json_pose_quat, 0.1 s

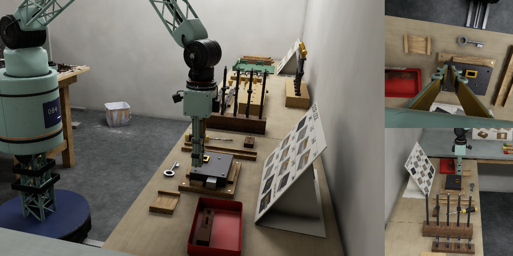R 880 -326 859, 0 1 -100, 0 100 1, 9. Base. Camera 1087 -1349 1362, -20 91 -35, 97 23 4
{"arm": {"position": [0.880, -0.326, 0.859], "rotation": [0.002, 0.001, 1.000, 0.003], "gripper": 0.009}, "base": [0.000, 0.000, 0.000]}

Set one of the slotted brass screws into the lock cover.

{"arm": {"position": [0.880, -0.326, 0.857], "rotation": [0.002, 0.001, 1.000, 0.001], "gripper": 0.000}}
